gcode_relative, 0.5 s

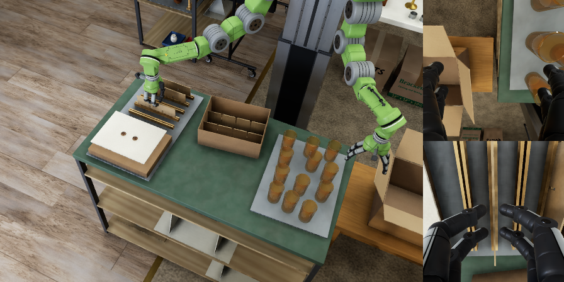R 505 -528 93, -1 0 -100, -100 0 1, 15, tips 18 -15 146, 18 15 146, -18 15 147, -18 -16 147. L 482 424 177, 0 0 -100, 0 -100 0, 126, tips 18 74 147, 18 -74 147, -18 -74 147, -18 74 147. Base. Camera 1588 208 1482, -56 -23 -79, -42 91 3

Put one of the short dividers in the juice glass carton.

T1 G91 G1 X0.2 Y-0.2 Z-15.7 A0.0 B-0.3 C0.0 S14.6
